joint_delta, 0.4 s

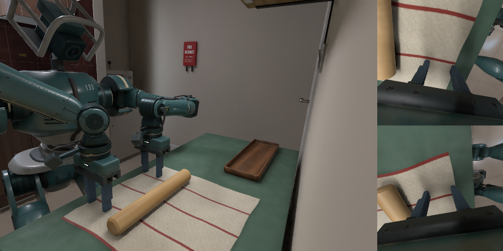R joints 121 21 -127 105 -65 62 -29, 426 -83 16, 0 0 -100, -99 -12 0, 48. L joints 83 37 -80 115 86 -97 -6, 395 115 14, 1 0 -100, -99 -12 -1, 48. Torso joints 241. Base. Camera 862 -298 330, -60 76 -25, 78 63 5

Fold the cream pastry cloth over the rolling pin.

R492498496499494494502500 L496500497499495503499501 B500500500
